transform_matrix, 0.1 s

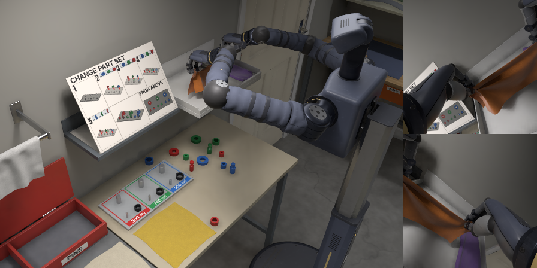R 643 -89 531, 37 -1 -93, 93 5 37, 0, tips 15 41 124, 21 51 126, 3 48 126, -12 47 122, -28 49 109. L 648 108 532, 37 -1 -93, -92 9 -37, 0, tips 14 -43 124, 22 -53 126, 2 -51 126, -13 -47 122, -28 -49 109. Base. Camera -308 1377 1431, 46 -64 -62, -79 -61 4
right matrix: -0.044 0.929 0.367 0.643 0.999 0.050 -0.008 -0.089 -0.026 0.366 -0.930 0.531; gripper: 0.000; thumb: 0.015 0.041 0.124; index: 0.021 0.051 0.126; middle: 0.003 0.048 0.126; ring: -0.012 0.047 0.122; little: -0.028 0.049 0.109
left matrix: -0.091 -0.924 0.371 0.648 -0.995 0.095 -0.007 0.108 -0.028 -0.370 -0.929 0.532; gripper: 0.000; thumb: 0.014 -0.043 0.124; index: 0.022 -0.053 0.126; middle: 0.002 -0.051 0.126; ring: -0.013 -0.047 0.122; little: -0.028 -0.049 0.109
base: 0.000 0.000 0.000

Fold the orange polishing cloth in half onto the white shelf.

right matrix: -0.034 0.912 0.408 0.682 0.999 0.043 -0.014 -0.088 -0.031 0.407 -0.913 0.529; thumb: 0.020 0.078 0.103; index: 0.018 0.027 0.113; middle: 0.006 0.036 0.120
left matrix: -0.090 -0.910 0.404 0.688 -0.995 0.094 -0.008 0.109 -0.031 -0.403 -0.915 0.529; thumb: 0.021 -0.082 0.101; index: 0.018 -0.027 0.113; middle: 0.005 -0.036 0.118
